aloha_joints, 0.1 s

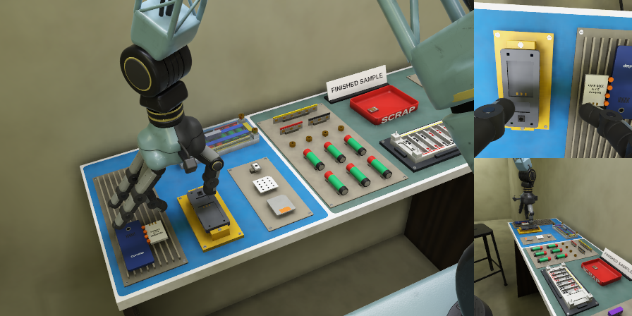R joints -6 39 12 115 -18 27 -59, 626 162 76, 1 0 -100, 0 100 0, 74, tips 0 -56 176, 30 124 157, 0 41 178, -30 121 161. Torso joints 549. Base. Camera -24 287 670, 73 -28 -62, -40 -91 -7
[-0.102, 0.689, 0.217, 2.012, -0.308, 0.466, -1.024, 0.48, 0.000, -0.056, 0.176, 0.030, 0.124, 0.157, 0.000, 0.041, 0.178, -0.030, 0.121, 0.161, 0.549, 0.000, 0.000, 0.000]

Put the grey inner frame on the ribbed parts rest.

[-0.076, 0.684, 0.217, 2.027, -0.314, 0.457, -1.042, 0.36, 0.000, -0.047, 0.176, 0.030, 0.124, 0.157, 0.000, 0.030, 0.178, -0.030, 0.124, 0.157, 0.549, 0.000, 0.000, 0.000]
